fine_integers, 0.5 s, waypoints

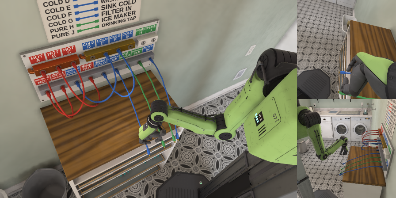R 378 -115 956, -52 2 -85, 85 11 -52, 11, tips 18 29 106, 18 66 108, 6 43 75, -10 40 66. Base. Camera 492 350 1904, -6 -60 -80, -99 -8 13
37780,-11468,95583,-17921,-19905,4829,1076,1780,2886,10620,1769,6575,10778,597,4350,7457,-1010,4009,6591,0,0,0

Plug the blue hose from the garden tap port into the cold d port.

38197,-11141,87988,-16456,-26429,3664,1050,1774,2925,10624,1766,6585,10771,575,4378,7387,-1011,4008,6600,0,0,0
